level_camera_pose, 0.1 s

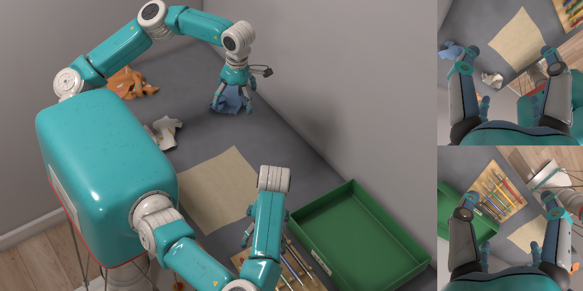R 143 1210 752, 0 100 0, -57 0 82, 124, tips 0 -69 124, 68 0 124, 0 68 124, -68 0 124. L 67 1108 1139, 0 100 0, 58 0 -82, 123, tips 0 68 123, 68 0 124, 0 -68 124, -68 0 124. Base. Camera 1484, 1 76 65, 100 -2 0
R536802438500600500443500582124t500500500i500500500m500500500r500500500 L517777535500600500558500418123t500500500i500500500m500500500r500500500 B500500500

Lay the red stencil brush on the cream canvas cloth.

R536803438500600500440500580104t500510499i489500499m500489499r511500499 L514779536500600500564500423104t500490500i489500500m500511500r511500500
